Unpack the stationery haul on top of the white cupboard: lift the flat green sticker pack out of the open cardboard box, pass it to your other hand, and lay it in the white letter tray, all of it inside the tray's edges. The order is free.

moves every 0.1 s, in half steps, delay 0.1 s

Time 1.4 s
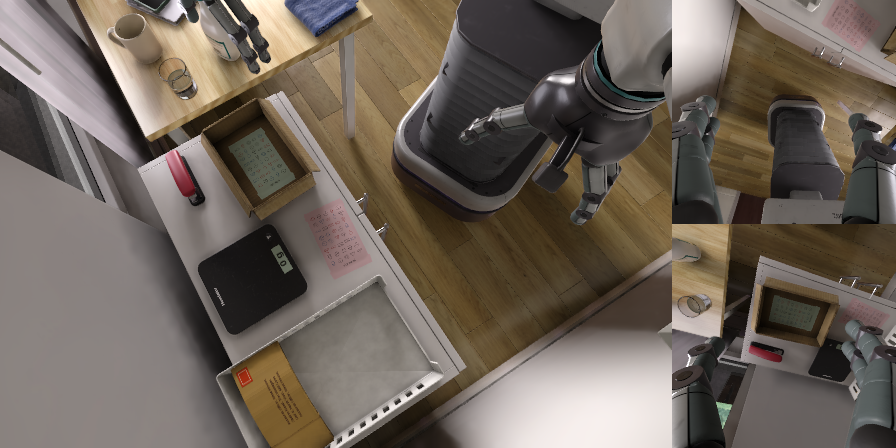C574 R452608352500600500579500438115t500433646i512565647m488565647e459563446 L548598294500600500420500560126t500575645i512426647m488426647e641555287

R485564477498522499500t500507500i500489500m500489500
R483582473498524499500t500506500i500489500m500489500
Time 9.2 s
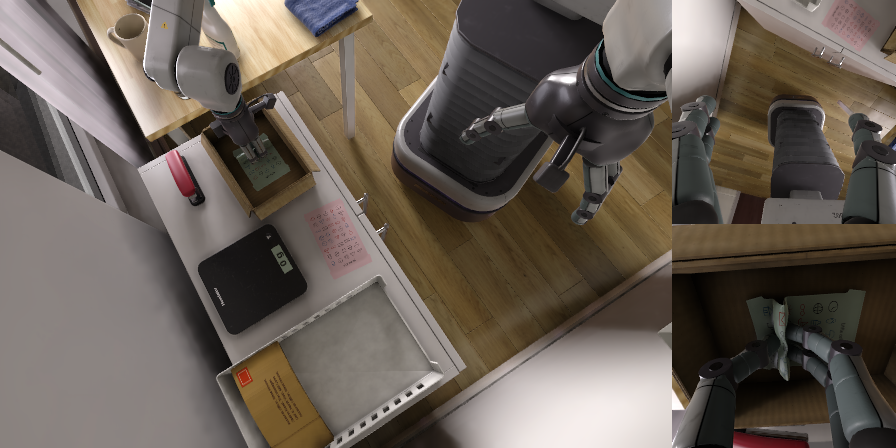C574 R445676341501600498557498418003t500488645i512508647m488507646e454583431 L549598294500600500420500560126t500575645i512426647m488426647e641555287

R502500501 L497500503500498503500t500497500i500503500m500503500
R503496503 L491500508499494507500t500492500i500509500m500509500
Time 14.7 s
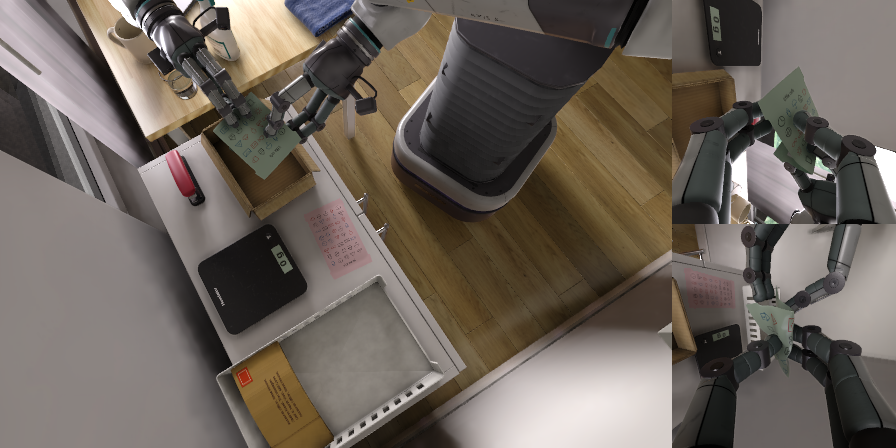C574 R457615324561536429523407473001t500490644i512507647m488507647e454594455 L471621320429547447462412471020t500518646i512481647m488481647e589557307

L501498498500500500500
L503496500t500496499i500503499m500503499
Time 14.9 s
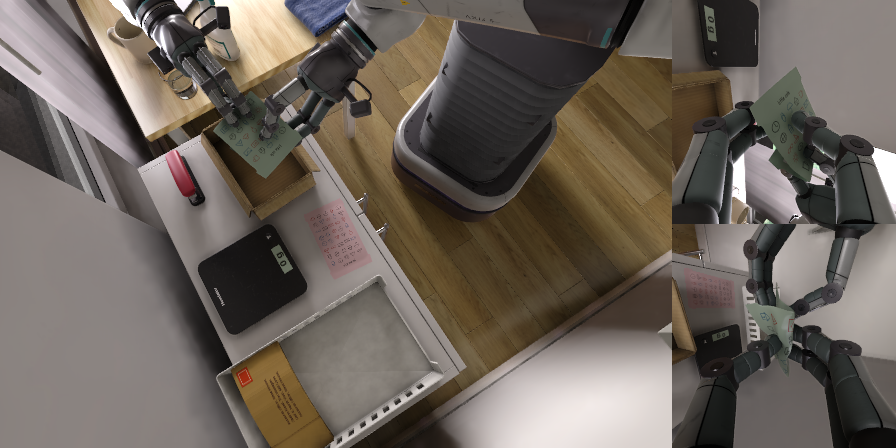C574 R457615324561536429523407473001t500490644i512507647m488507647e454594455 L470621319430547447463412472015t500516645i512484646m488484646e588557307

L503496500t500499500i500501500m500501500
Lt500497499i500503499m500503499
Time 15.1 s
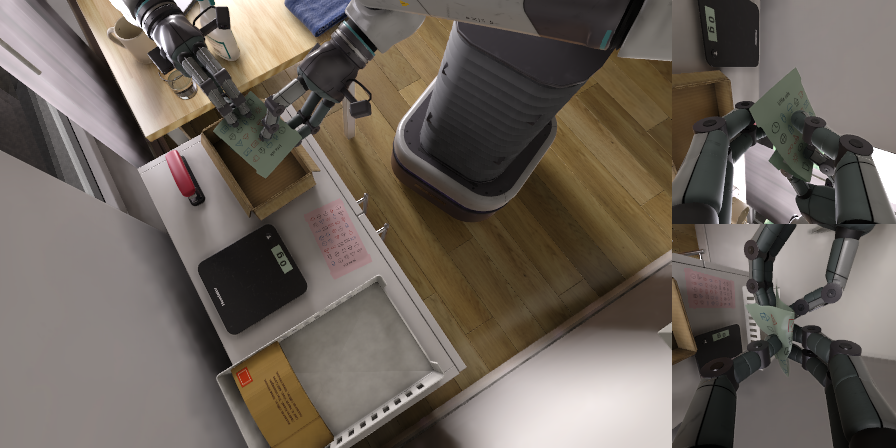C574 R457615324561536429523407473001t500490644i512507646m488507647e454594455 L470621319430547447463412472015t500515645i512484646m488484646e588558307

Lt500495498i500504499m500504499
hold
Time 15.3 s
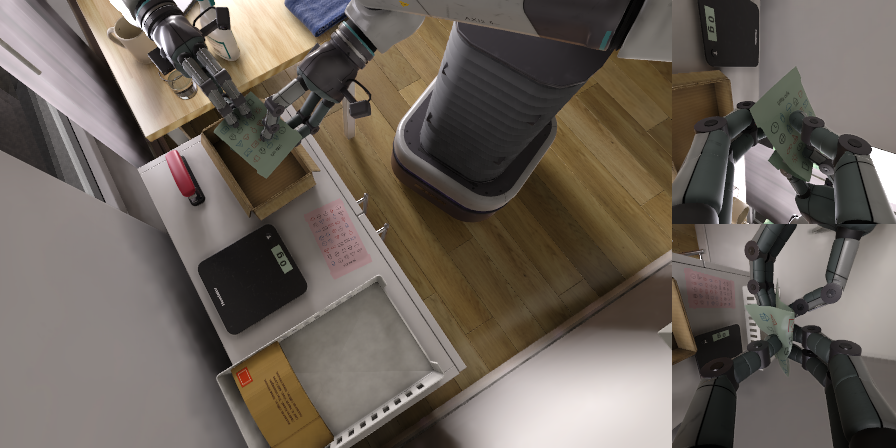C574 R457615324561536429523407473001t500489645i512507646m488507647e454594455 L470621319430547447463412472011t500514645i512485646m488485646e588558307

hold
Rt500507497 Li500502500m500502500
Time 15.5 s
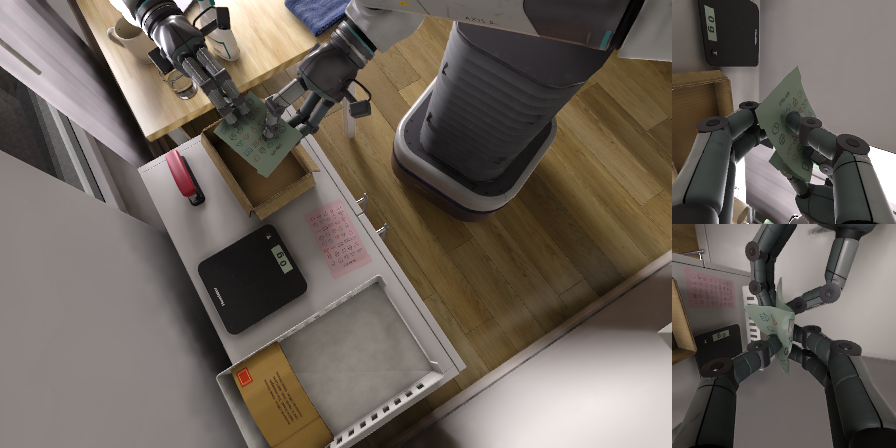C574 R457615324561536429523407473001t500489645i512507646m488507647e454594455 L470621319430547447463412472005t500510643i512488645m488488645e588558307

Lt500498500
Li500502500
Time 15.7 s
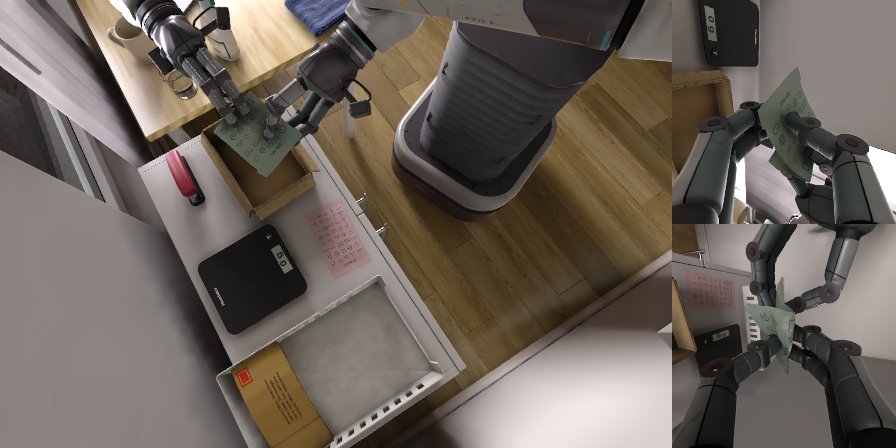C574 R457615324561536429523407473001t500489645i512507646m488507647e454594455 L470621319430547447463412472004t500509643i512489645m488489645e588558307

Lm500502500
Lt500498500i500502500
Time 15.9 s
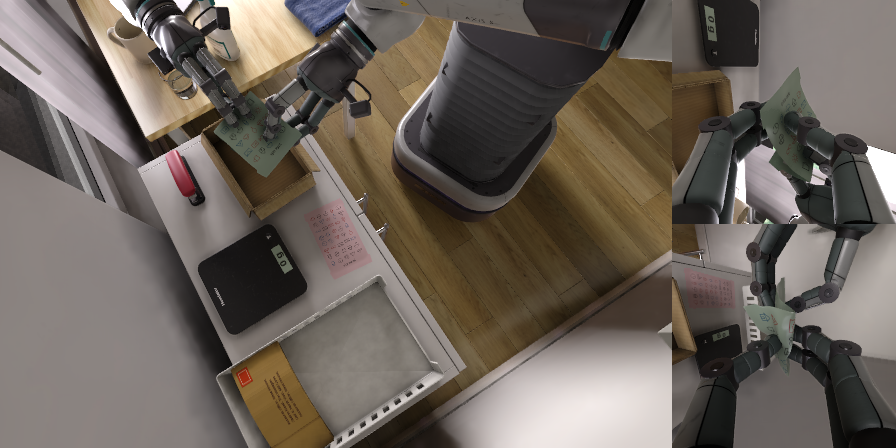C574 R457615324561536429523407473001t500489645i512507646m488507647e454594455 L470621319430547447463412472003t500509643i512489645m488489645e588558307

hold
Li500502499m500502499
Lt500497499i500503499
